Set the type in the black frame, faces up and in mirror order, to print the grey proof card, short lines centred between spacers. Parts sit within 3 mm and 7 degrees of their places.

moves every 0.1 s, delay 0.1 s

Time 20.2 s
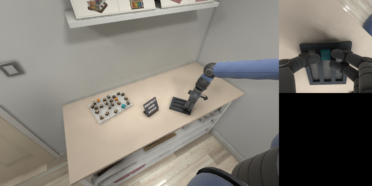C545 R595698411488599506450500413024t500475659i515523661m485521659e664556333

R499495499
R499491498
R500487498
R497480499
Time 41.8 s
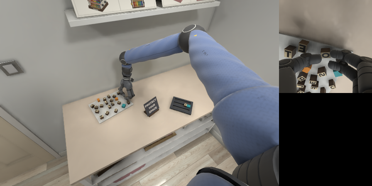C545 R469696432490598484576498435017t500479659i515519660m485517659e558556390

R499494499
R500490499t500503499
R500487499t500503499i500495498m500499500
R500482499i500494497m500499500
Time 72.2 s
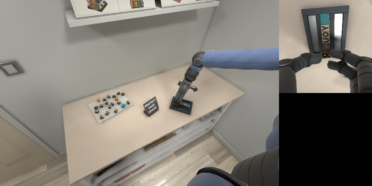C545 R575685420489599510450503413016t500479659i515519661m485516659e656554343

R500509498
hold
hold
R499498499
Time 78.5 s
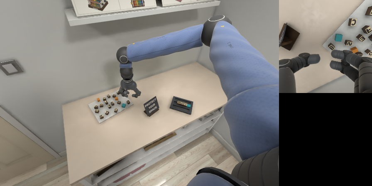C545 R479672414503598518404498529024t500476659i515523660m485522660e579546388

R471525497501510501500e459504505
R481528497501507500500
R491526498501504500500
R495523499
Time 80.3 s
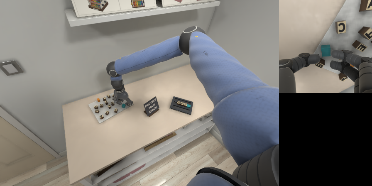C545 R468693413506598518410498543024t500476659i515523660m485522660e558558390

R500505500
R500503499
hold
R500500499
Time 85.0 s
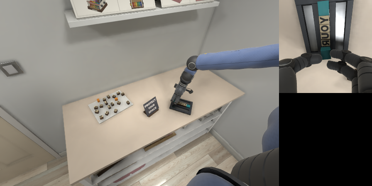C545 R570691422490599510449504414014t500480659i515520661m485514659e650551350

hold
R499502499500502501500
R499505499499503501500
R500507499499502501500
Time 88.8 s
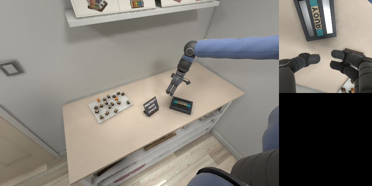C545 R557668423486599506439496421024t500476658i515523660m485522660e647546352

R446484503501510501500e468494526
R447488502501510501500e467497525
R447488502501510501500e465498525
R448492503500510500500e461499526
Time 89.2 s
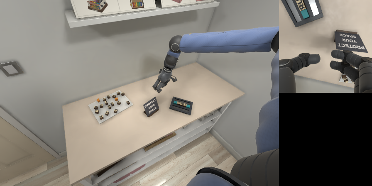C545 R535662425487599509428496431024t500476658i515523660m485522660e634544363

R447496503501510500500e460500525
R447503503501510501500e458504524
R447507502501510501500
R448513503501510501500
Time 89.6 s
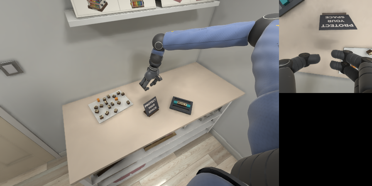C545 R513661427488599511418497442024t500476658i515523660m485522660e617543374

R447520503501510500500
R448525502501510500500e449516520
R447527502502510501500
R448526503502510501500
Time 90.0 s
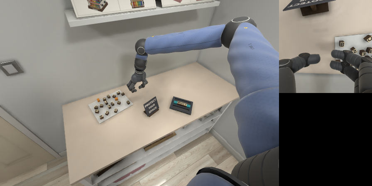C545 R491669428490599513411497455024t500476658i515523660m485522660e596548383

R448524503501510500500
R447522503501510500500e445519510
R448520502502510501500e446518508
R454517502502509501500
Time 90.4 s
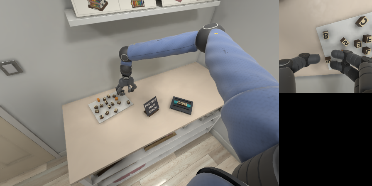C545 R469681430492599515405497469024t500476658i515523660m485522660e573557389

R462517501501508500500
R472511502501506500500
R481513500501503500500
R490510500
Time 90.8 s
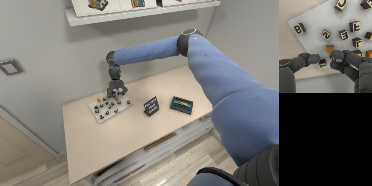C545 R453687431494598517402498481024t500476658i515523660m485522660e556562390

R495506499501501501500
hold
R499500499
hold
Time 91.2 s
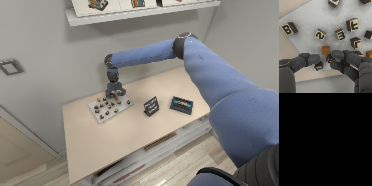C545 R450691432494598518402497482024t500476658i515523660m485522660e553565390

hold
R500502499
R500506499
R500509499
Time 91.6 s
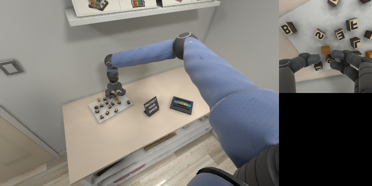C545 R450691432494598518402497482024t500476658i515523660m485522660e553565390

R499508499
R499506499
R499503498
R500501498
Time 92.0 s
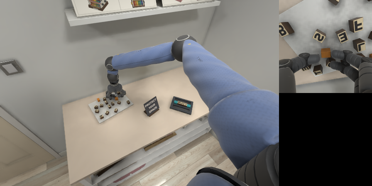C545 R450695432494598518402497482024t500476658i515523660m485522660e552567390

hold
hold
hold
Rt500503500i500498500m500498500
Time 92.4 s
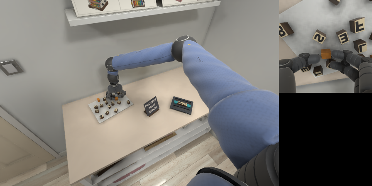C545 R450696432494598518402497482024t500476658i515523660m485522660e552568390

Rt500505500i500495500m500495500
hold
Rt500504500i500495500m500496500
Rt500499499i500499499m500501500
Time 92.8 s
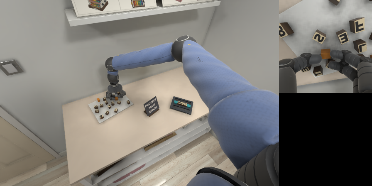C545 R450696432494598518402497482017t500479659i515520660m485518660e552568390

Rt500501498i500498498m500500499
Rt500502498i500497498m500499499
R499497499
R499495499t500503499m500498500
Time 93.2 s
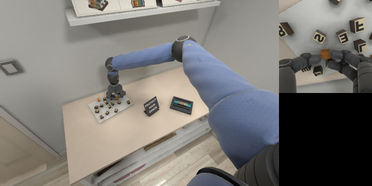C545 R450696432494598518402497482017t500479658i515519660m485517659e552568390

R499491499i500496499e498495500
R500487498e497492501
R500483499t500503499m500499500
R500481498i500495498
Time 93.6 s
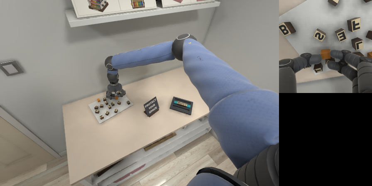C545 R450693432494598518402497482016t500480658i515520660m485516659e552565390

R504476499500499499500
R509474497500498499500
R519475495500496500500
R530480492500495500500
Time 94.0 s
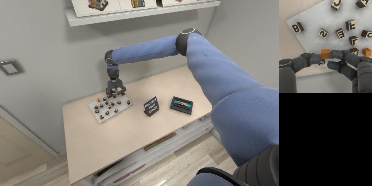C545 R453683431494598518402497480015t500480658i515519660m485515659e555560390

R541482490499493499500e541486497
R547481489499492499500e547484495
R550480489499491499500e551486492
R552479488499491499500e554487489
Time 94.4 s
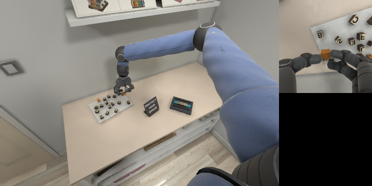C545 R471676427492598517405498470015t500480658i515519660m485515659e573554389

R551476488499491499500e552486487
R551474488499491499500e550486485
R550476488499491499500e551486482
R551478488499491499500
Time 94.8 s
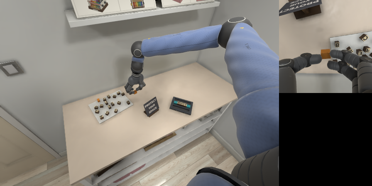C545 R492667423491598516410498457015t500480658i515519660m485515659e596548383

R551483488499491498500
R551487489499492498500
R551493488499492498500e547499475
R551497488500491499500e545499473
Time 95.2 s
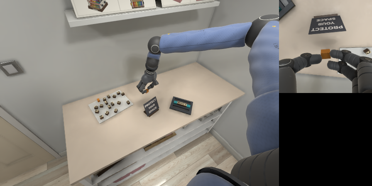C545 R514660418490599514416499446015t500480658i515519660m485515659e617544374

R551501488500491499500
R551504488500491499500
R551507488499491499500
R551509489499491499500
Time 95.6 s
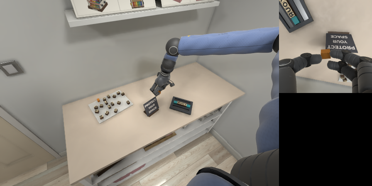C545 R536661414489599513424500435015t500480658i515519660m485515659e636544362

R551512488500491498500e536507468
R551515488500492498500e535506467
R550517488500492499500
R551519488500491499500
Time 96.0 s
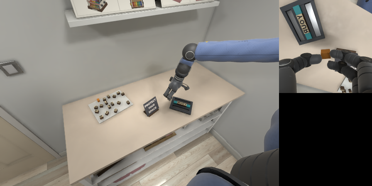C545 R557668409489599511433501426015t500480658i515519660m485515659e652547348

R552521488500491499500
R551522488500491499500
R546522489501492499500
R539523490501494499500
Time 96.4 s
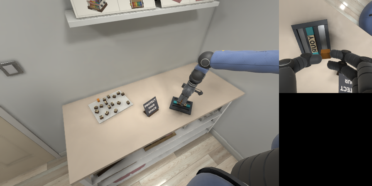C545 R579677405489599509444501417015t500480658i515519660m485515659e665553333

R528522493500495499500
R519521495500496499500
R511517497
R506513497e500501501
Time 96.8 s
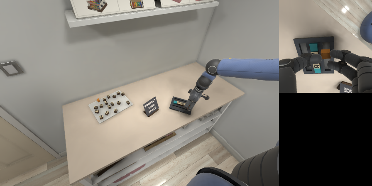C545 R590687402489599509449502414015t500480658i515519660m485515659e669556326

R502506498
hold
hold
R499498499
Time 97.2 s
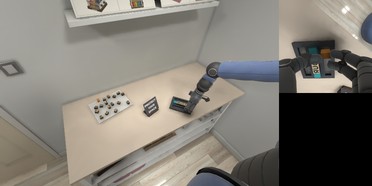C545 R592690402489599509449502414015t500480658i515519660m485515659e670556325

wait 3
R499498499
hold
hold
R498502499
R498506498500501501500
R499507498
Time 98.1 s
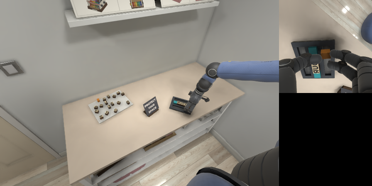C545 R591691402489599509449502414015t500480658i515519660m485515659e669556326

R500506498
R500505499
R500503499
R499501498
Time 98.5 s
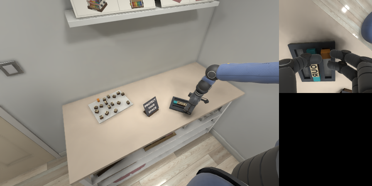C545 R591694402488599509448502414015t500480658i515519660m485515659e669557326

hold
R499499498498500500500
R499499499497500501500
R500501500497500502500
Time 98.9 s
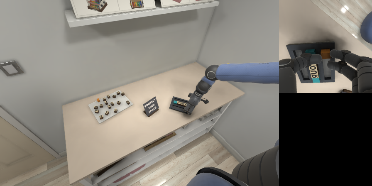C545 R591695402488599507448500414015t500480658i515519660m485515659e668557327

R501503500497500501500
R501502500498500501500
R500501499
R500500498499500500500
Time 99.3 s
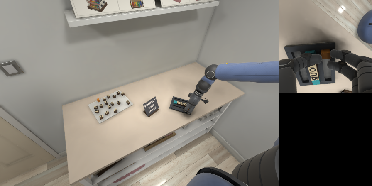C545 R591696402486599504449496414015t500480658i515519660m485515659e667557329

hold
hold
hold
Rt500503499i500494497m500499500
hold
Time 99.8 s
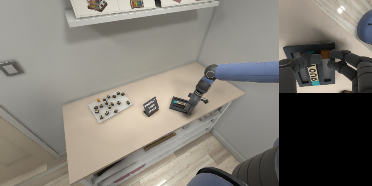C545 R592697402486599503449495414015t500480658i515519660m485515659e667557329

R500498499
hold
hold
hold
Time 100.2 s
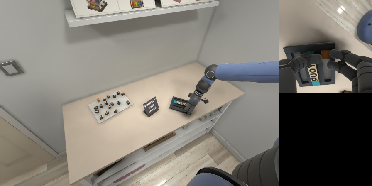C545 R592697402486599503449495414015t500479659i515519660m485514659e667557329

Rt500502499i500497499
Rt500500499i500499500
Rt500498500i500502500m500502500
Rt500497500i500503500m500503500
Rt500496500i500504500m500505500
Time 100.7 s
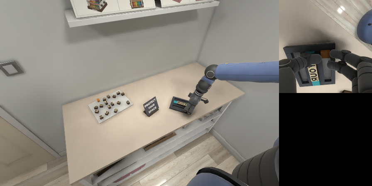C545 R592696402486599503449495414017t500478659i515520660m485515659e667557329

Rt500498500i500502500m500506501
hold
R500499498
R500497498
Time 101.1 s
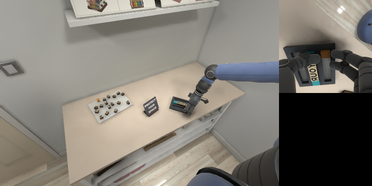C545 R592696402486599503449495414024t500476659i515522660m485521660e667557329

R500495499
R499491499
R499487499
R496482499500501500500m500501500
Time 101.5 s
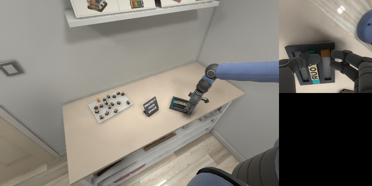C545 R592694402486599503449495414024t500476659i515522660m485521660e668557328

R491475500500503500500
R482473501500505500500
R471476503501509500500e492493513
R460479504500512500500
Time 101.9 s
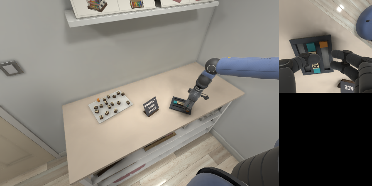C545 R587685402486599504444495418024t500476659i515522660m485522660e668556327

R451479506500514500500
R447479506501516500500
R446478507501517500500e474493531
R446475506501516501500e472489532
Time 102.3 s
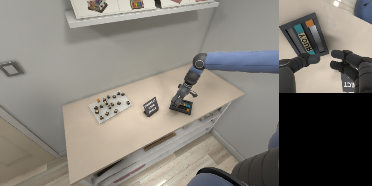C545 R567678405488599508427496432024t500476659i515522660m485522660e661554338

R446471506501516501500e470487532
R446470506500516501500
R446472506500517500500
R446477506501517500500
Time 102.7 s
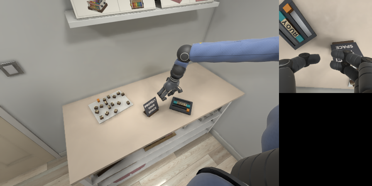C545 R544666409489599511413496451024t500476659i515522660m485522660e648548352

R445482507501516500500e458490533
R446489506501516500500e454494533
R446494507501516500500e451497532
R447498506501517500500e450500530
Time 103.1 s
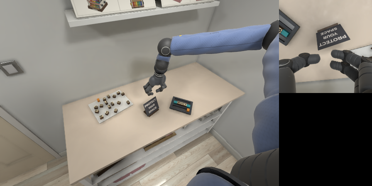C545 R522660412493599515404497474024t500476659i515522660m485522660e629544367

R446499506501517500500e448501528
R446500506501516500500e445501526
R446505506501516500500e442504524
R446510506501516500500e443508521
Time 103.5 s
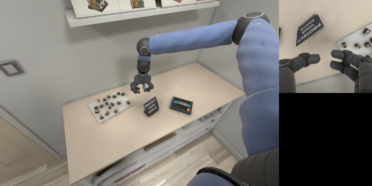C545 R500660415497599517400497498024t500476659i515522660m485522660e606543379

R446517506501516500500e440515519
R446523506501516500500e440519516
R446529506501517500500e438523513
R450531506502516500500e441526510
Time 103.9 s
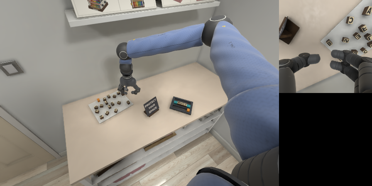C545 R477669418502598517402498522024t500476659i515522660m485522660e580547388

R456532505502513500500e448525506
R466530504501510500500
R477528502501507500500
R486522501501504501500
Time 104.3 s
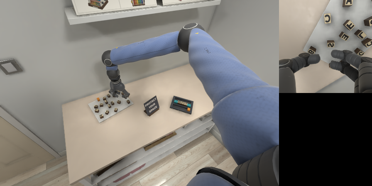C545 R461681421506598517408499540024t500476659i515522660m485522660e557555390

R493522499501502501500
R497515500
hold
R499500499
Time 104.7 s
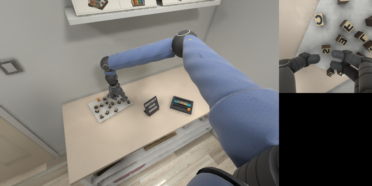C545 R458689421506598518410498543024t500476659i515522660m485522660e551562390

hold
hold
R499502499
R499505498
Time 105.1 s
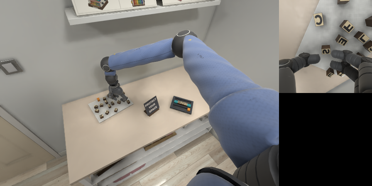C545 R458689421506598518409497542024t500476659i515522660m485522660e551562390

R499507498
R499506499
R499505498
R500503498
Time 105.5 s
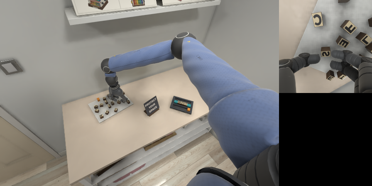C545 R457693421506598518409497542024t500476659i515522660m485522660e551564390

R500501498
R500500499
hold
hold
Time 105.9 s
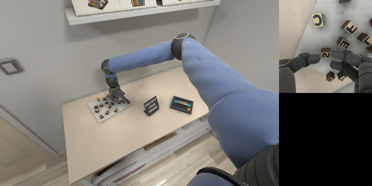C545 R458694421506598518409497542024t500476659i515522660m485522660e550565390

hold
Rt500505500i500495500m500495501
hold
Rt500505500i500495500m500495500
Rt500499500i500499500m500499500
Rt500500499i500498499m500499499
